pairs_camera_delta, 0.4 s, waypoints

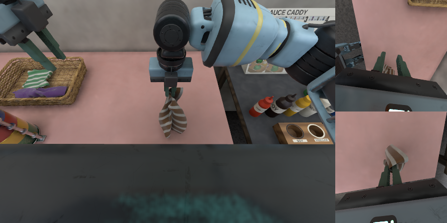R 8 -64 439, -1 50 86, 100 0 1, 9. L -275 -125 318, 0 50 87, 16 -85 49, 31. Base. Head 0 60. Camera 1355, 0 -50 -87

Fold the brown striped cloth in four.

R: position x=-1 y=-16 z=+48 rotation rx=+0.1 ry=+0.0 rz=+0.0 grip=-2 | L: position x=+0 y=+0 z=+0 | base forward=+0 left=+0 turn_left=+0.0
